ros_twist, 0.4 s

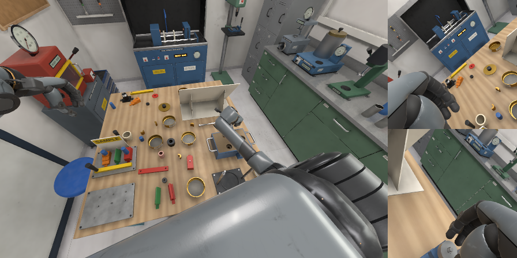R 505 -460 961, 0 1 -100, 26 -96 -1, 35, tips 17 21 124, 26 73 125, 6 72 124, -13 40 63. L 544 216 1347, 1 0 -100, -97 26 -1, 26, tips 16 -25 124, 25 -68 124, 6 -68 125, -13 -40 67. Base. Head -22 54. Camera 115 -28 1647, 54 -22 -81, -38 -92 0

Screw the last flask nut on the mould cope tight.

right_twist: {linear: {x: -0.001, y: 0.007, z: 0.004}, angular: {x: -0.02, y: -0.03, z: 1.97}}
right_gripper: {position: 0.035}
right_thumb: {thumb_x: 0.000, thumb_y: 0.000, thumb_z: 0.000}
right_index: {index_x: 0.000, index_y: 0.000, index_z: 0.000}
right_middle: {middle_x: 0.000, middle_y: 0.000, middle_z: 0.000}
right_ring: {ring_x: 0.001, ring_y: 0.000, ring_z: 0.009}
left_twist: {linear: {x: 0.000, y: 0.000, z: 0.000}, angular: {x: 0.00, y: 0.00, z: 0.00}}
left_gripper: {position: 0.026}
left_thumb: {thumb_x: 0.000, thumb_y: 0.000, thumb_z: 0.000}
left_index: {index_x: 0.000, index_y: 0.000, index_z: 0.000}
left_middle: {middle_x: 0.000, middle_y: 0.000, middle_z: 0.000}
left_ring: {ring_x: 0.000, ring_y: 0.000, ring_z: 0.000}
cmd_vel: {linear: {x: 0.000, y: 0.000}, angular: {z: 0.000}}
head: {pan: 0.00, tilt: 0.00}
